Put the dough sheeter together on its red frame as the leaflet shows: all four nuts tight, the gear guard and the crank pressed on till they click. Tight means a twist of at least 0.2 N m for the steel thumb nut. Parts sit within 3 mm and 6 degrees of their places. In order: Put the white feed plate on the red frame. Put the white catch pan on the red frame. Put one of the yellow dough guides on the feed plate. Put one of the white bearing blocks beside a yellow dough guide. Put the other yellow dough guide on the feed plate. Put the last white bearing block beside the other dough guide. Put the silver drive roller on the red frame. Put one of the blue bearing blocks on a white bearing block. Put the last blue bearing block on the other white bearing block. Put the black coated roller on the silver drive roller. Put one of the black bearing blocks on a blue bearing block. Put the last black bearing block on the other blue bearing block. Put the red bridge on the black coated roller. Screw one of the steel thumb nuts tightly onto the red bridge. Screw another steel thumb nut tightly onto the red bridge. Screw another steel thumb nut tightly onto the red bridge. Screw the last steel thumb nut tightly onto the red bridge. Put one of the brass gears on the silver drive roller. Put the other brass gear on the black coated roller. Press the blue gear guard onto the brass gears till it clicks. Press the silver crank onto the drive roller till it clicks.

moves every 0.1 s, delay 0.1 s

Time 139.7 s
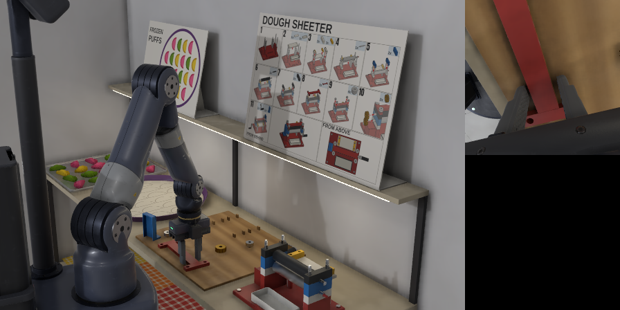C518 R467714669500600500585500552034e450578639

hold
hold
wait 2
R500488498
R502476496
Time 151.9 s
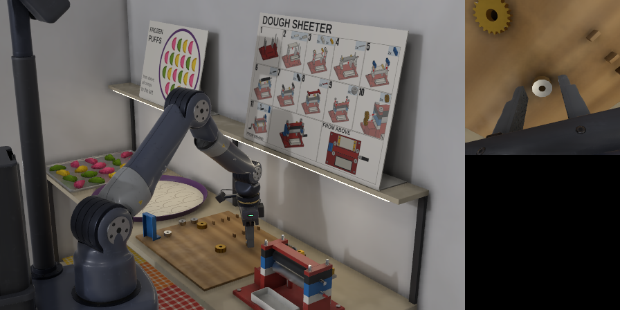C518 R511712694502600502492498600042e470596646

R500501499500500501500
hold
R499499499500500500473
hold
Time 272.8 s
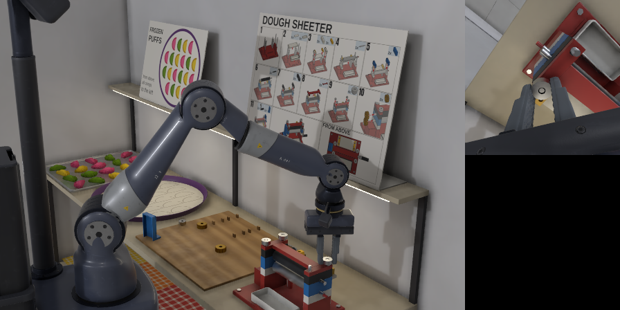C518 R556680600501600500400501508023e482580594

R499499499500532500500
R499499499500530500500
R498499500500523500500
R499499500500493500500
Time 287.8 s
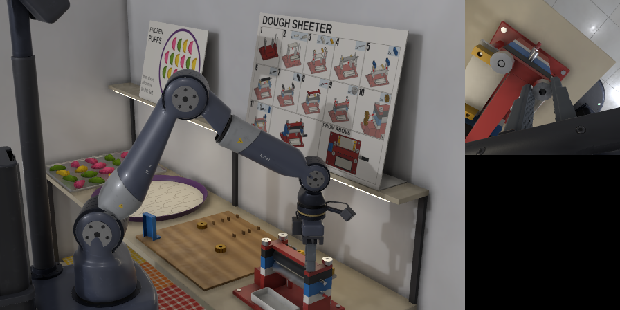C518 R544678592501600500486500401024e473573590

R499501501501560500500
R499501501501560500500
R499501501501560500500
R499501501501560500500
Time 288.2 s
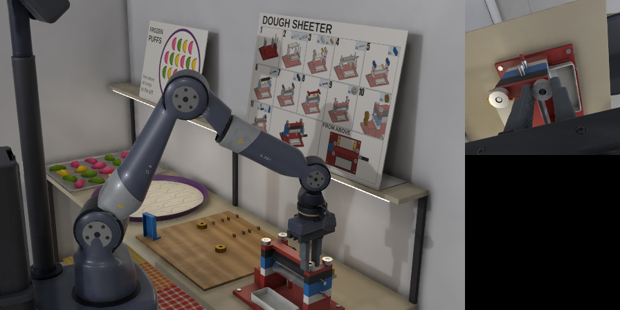C518 R544678592501600500409500458024e473574590

R499501501501561499500
R499501501501559499500
R499501501501559500500
R499501501501560500500
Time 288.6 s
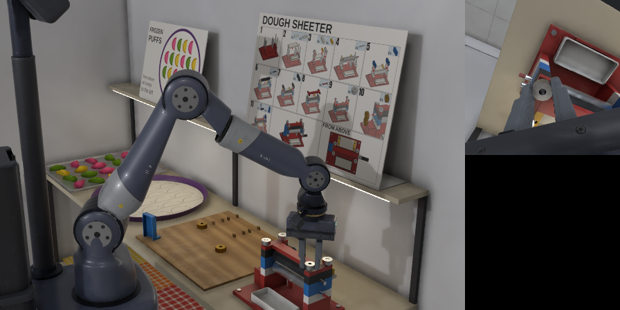C518 R544678592501600500406501533024e473573590

R499501501501560500500
R500501501501557500510
R500501501500536500509
R499501501500516500500
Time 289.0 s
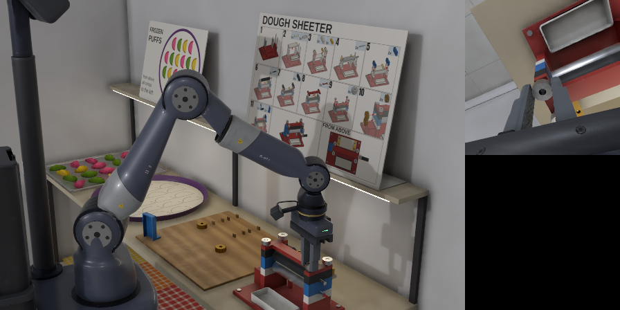C518 R544678592501600500464500593028e473573590

R499500500
hold
hold
hold
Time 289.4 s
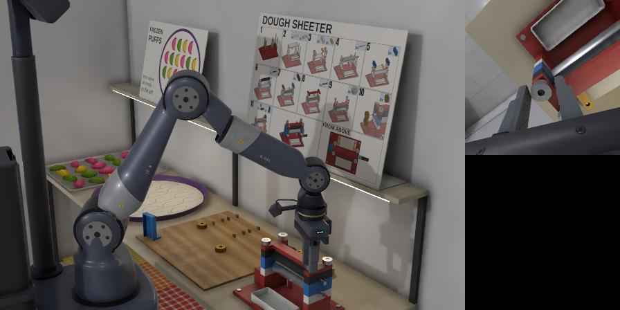C518 R544679592501600500477500597033e473574590

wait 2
R499499500500475500500
R499499500500450500500
R499499500500442500500
R500499499500440500500
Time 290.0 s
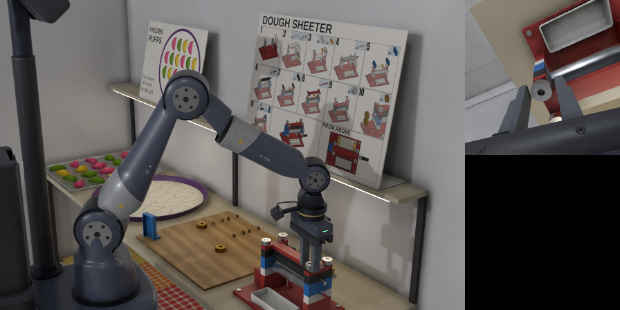C518 R544679592501600500444500583033e473574590

R500499499500440499500
R499500500500441499500
R499500500500441500500
R499500500500440500500
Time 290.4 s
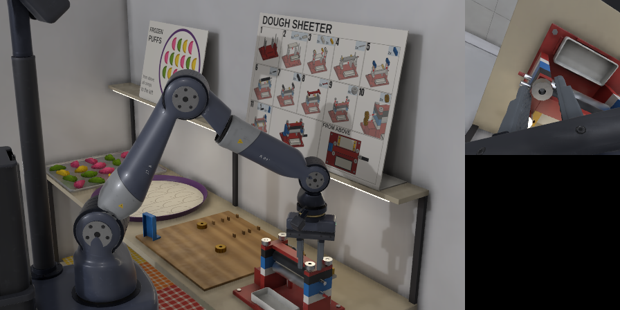C518 R544679592501600501400501508033e473573590

R499499499500440500500
R499499499499439500500
R500499500499440500500
R500500500500441500500
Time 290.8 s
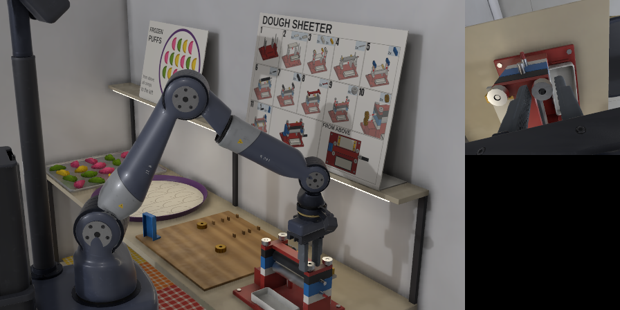C518 R544679592501600500432501427033e473573590

R499500500500440500500
R499500500500441500500
R499499500500440500500
R500499499500441500500
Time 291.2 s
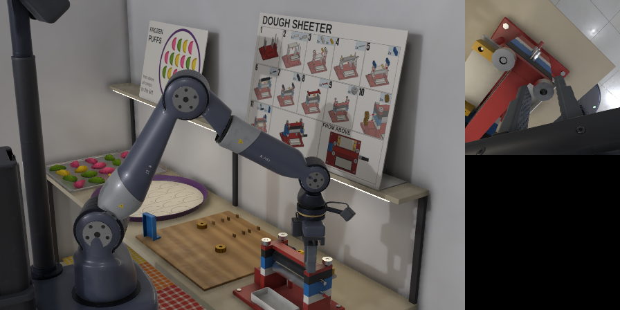C518 R544679592501600500515500401033e473574590

R500499499500440499500
R499500500500439499500
R499500500499441500500
R499499500499440500500
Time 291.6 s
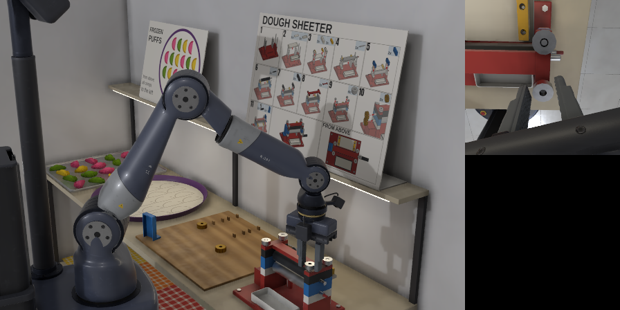C518 R544679592501600501586500449033e473573590

R499499500500439500500
R499500499500439500500
R500500499500440500500
R500499500500441499500
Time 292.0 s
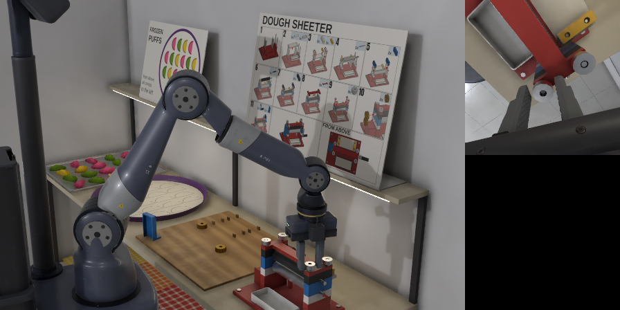C518 R544679592501600501593499536033e473574590

R499499500500440499500
R499500500500443500483
R499500500500464500500
R500499500500485500500
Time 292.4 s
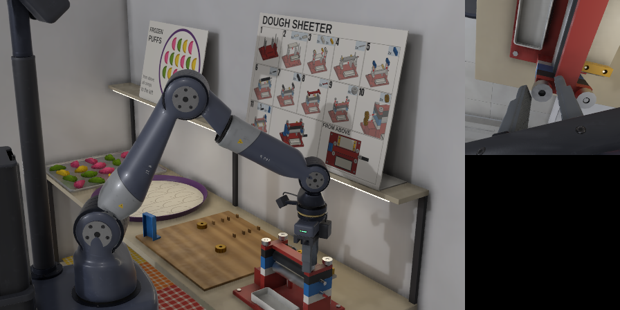C518 R544679592501600501533499595033e473574590

R500499500
hold
hold
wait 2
R500499501500526499500
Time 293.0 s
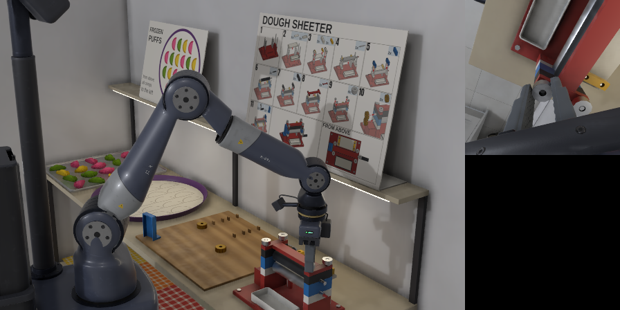C518 R544679592500600501520499598024e473574590

R500499501500551499500
R500499501500560500500
R500499500501560500500
R500499500501561500500
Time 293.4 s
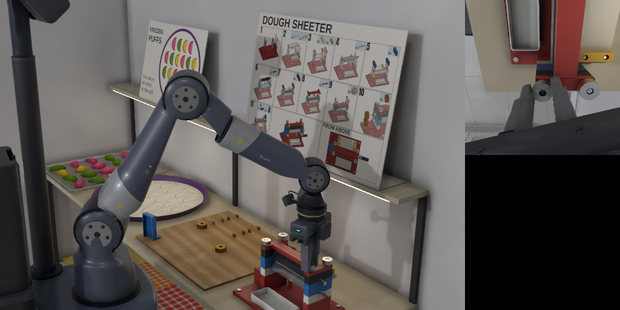C518 R544679592501600500578499563024e473574590

R500499500500560500500
R499499500500561500500
R499499500500561500500
R499499500501559500500
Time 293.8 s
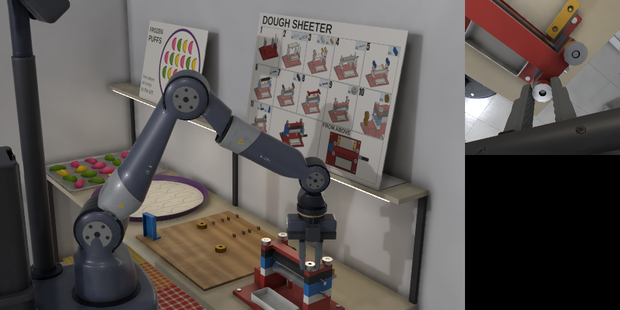C518 R544679592501600500599499488024e473574590

R499499500501560500500
R499499500500561500500
R499499500500560500500
R499499501501560500500
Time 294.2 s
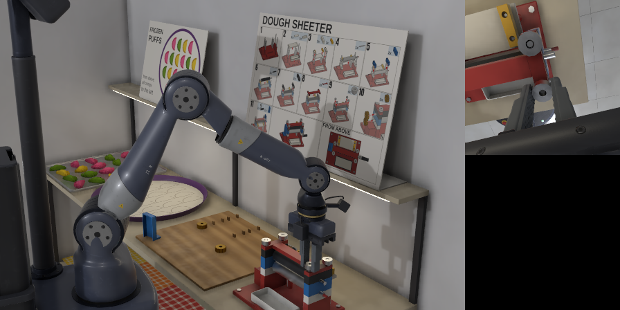C518 R544679592501600500553499415024e473574590

R499499501501560500500
R499499501501560500500
R499499501501561500500
R499499501501560500500
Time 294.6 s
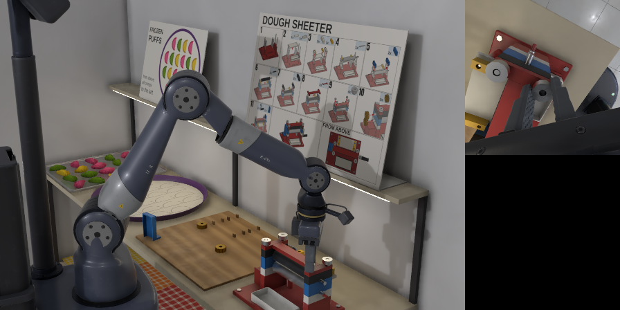C518 R544679592501600500457500410024e473574590

R499499501501560500500
R499499501501560500500
R499499501501560499500
R499499501501560499500
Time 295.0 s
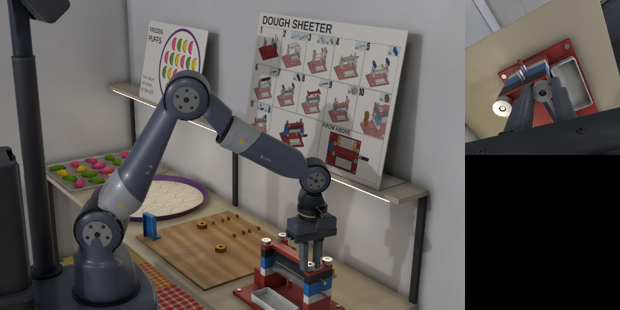C518 R544679591500600500406500467024e473574590

R499499501501560500500
R499499501501561500500
R499499501501560500500
R500499501501559500500
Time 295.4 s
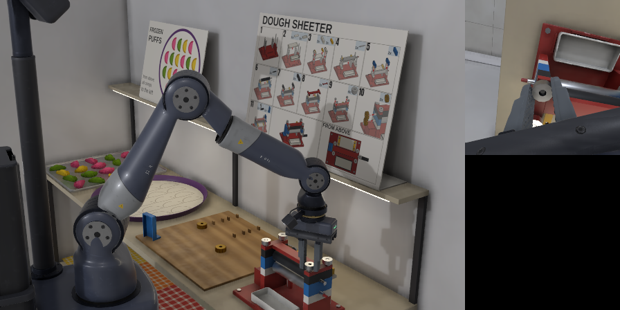C518 R544679591501600500416501554024e473574590

R500499501500557500510
R500499501500537500500
R500499501501515500500
hold
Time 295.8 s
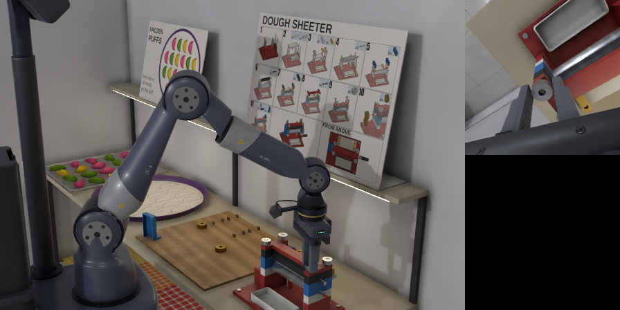C518 R544679592501600500474500597032e473574590

hold
hold
hold
R499500500500475500500
R499500500499451500500
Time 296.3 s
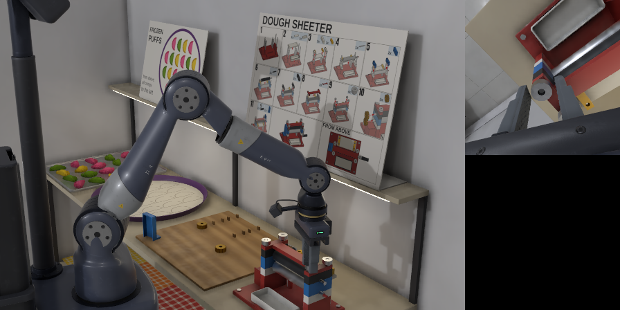C518 R544679592501600501472499596034e473574590

R499499500499441499500
R499499500500440499500
R499499499500439500500
R500500499500440500500
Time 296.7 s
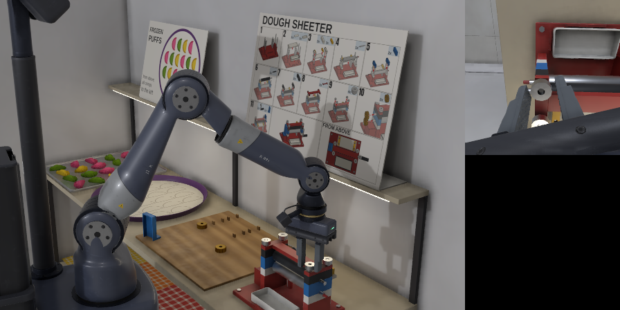C518 R544679592501600500414501550034e473573590

R500500500500441500500
R499499500500441500500
R499499500500440500500
R499499499500440500500
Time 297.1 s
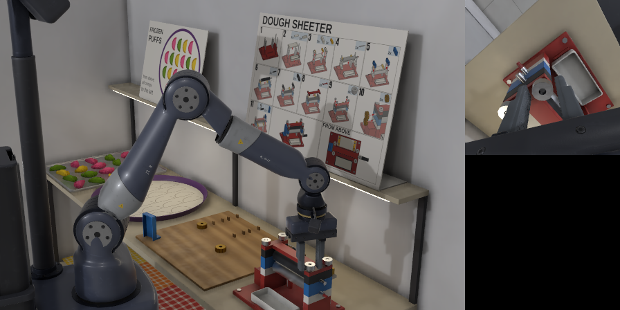C518 R544679592501600501407501464034e473574590

R500500499499440500500
R500500500499440500500
R499499500500441500500
R499499500500439500500
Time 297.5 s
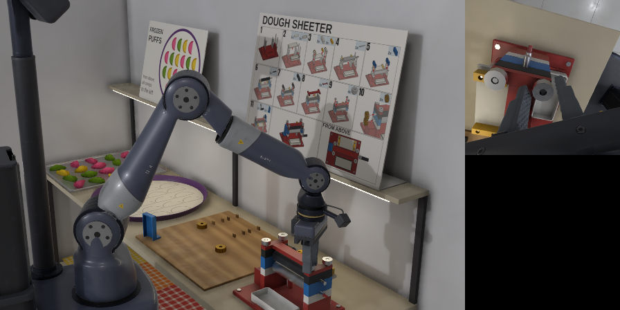C518 R544679592501600500469500405034e473574590

R499499500500440500500
R499500500500441500500
R499500499500439500500
R499500499500439500500
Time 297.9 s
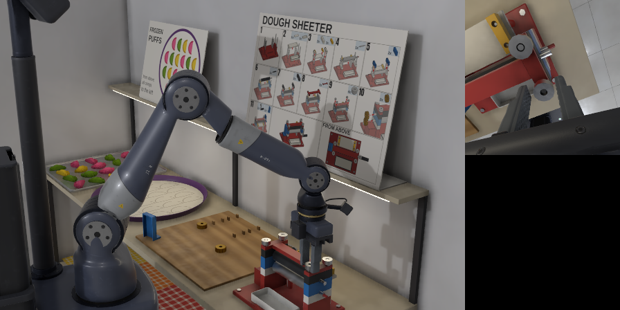C518 R544679592501600501555500416034e473574590

R500499500500440499500
R500499500500440499500
R499499500499441500500
R499500500499440500500
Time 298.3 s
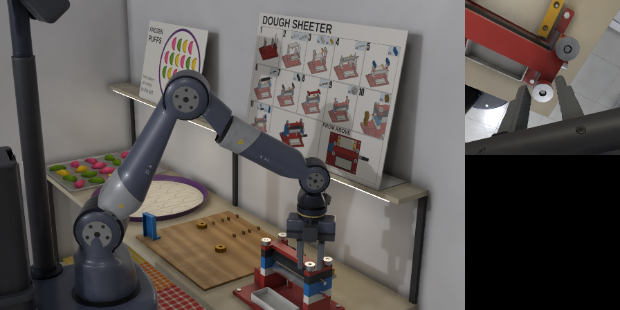C518 R544679592501600501600499503034e473574590

R499500500500441500500
R499499499500441500500
R500499499500440499500
R500499500500443499482
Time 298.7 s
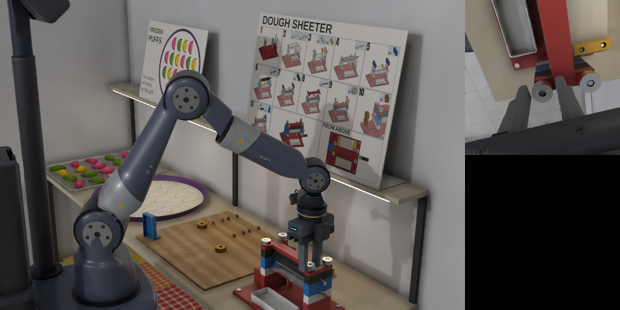C518 R544679592500600500569499572034e473574590

R499500500500464500500
R499500500500486500500
R500500501500497500500
hold
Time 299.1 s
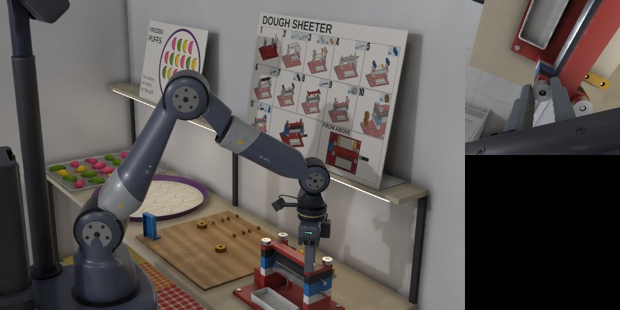C518 R544679592501600500520499598023e473574590

hold
R500500501500525500500
R500500501500550500500
R500500500500561500500
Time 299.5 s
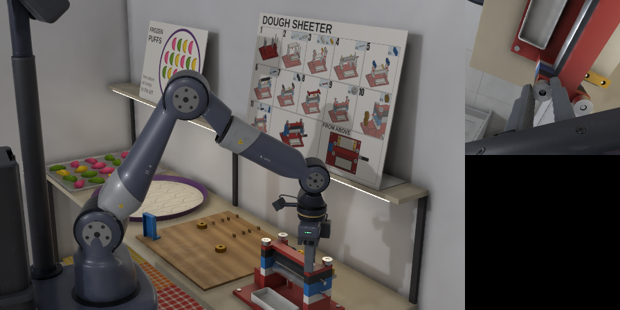C518 R544679592501600500533499595022e473574590

R500500500501561500500
R500500500501561500500
R500500500500560500500
R499500500500559500500
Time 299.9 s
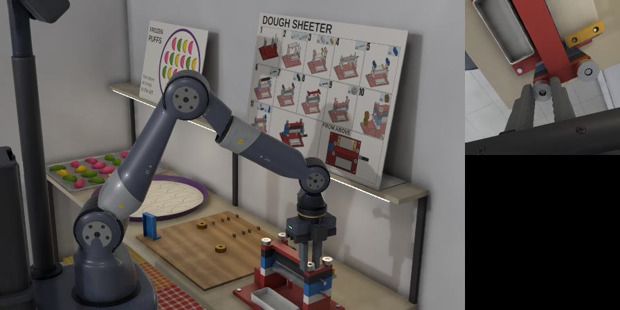C518 R544679592501600500595499533022e473574590

R499500500500561500500
R499500500501561500500
R499500500501560500500
R499500500500561500500
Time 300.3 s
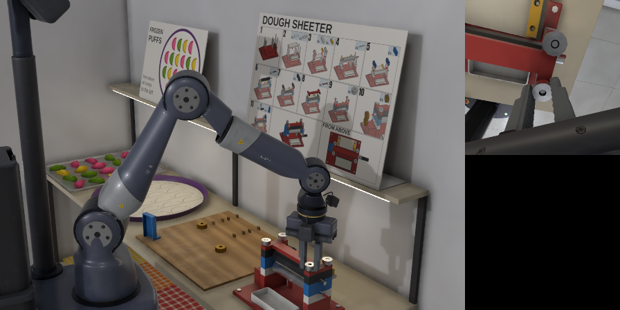C518 R544679592501600500585499448022e473574590

R499500500500559500500
R499500501501560500500
R499500501501560500500
R499500501501560500500
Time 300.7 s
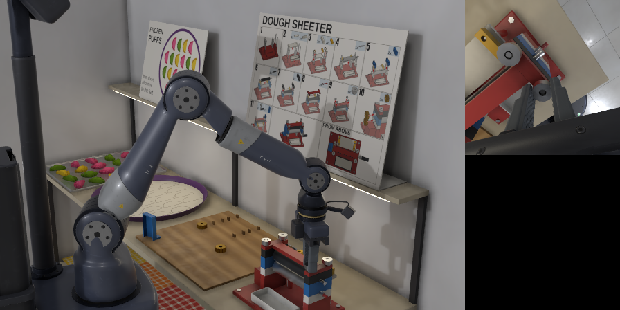C518 R545679592501600500511500401022e473574590

R499500501501560500500
R499500501501560500500
R499500501501560500500
R499500501501559500500
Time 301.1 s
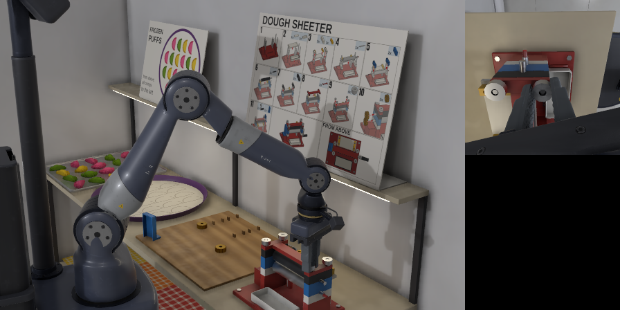C518 R544679591501600500429500429022e474574590

R499500501501560499500
R499500501501560499500
R499500501501560500500
R499500501501559500500
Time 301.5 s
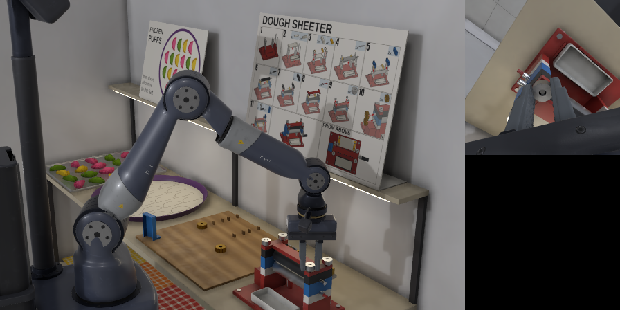C518 R544679591501600500401501511022e473574590

R499500501501560500500
R500500501501560500500
R500500501501557500511
R500500501501537499500
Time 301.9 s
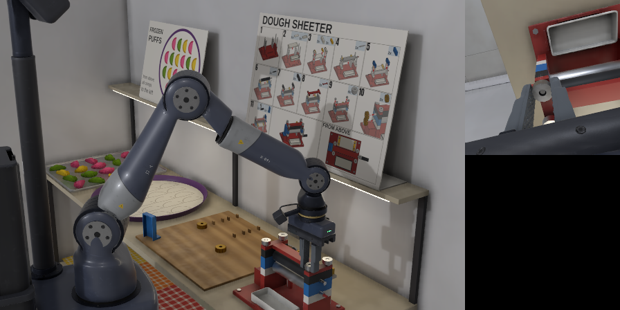C518 R544679592500600500456500590022e474574590

R500500501500514499500
R499499500500503500500
hold
hold
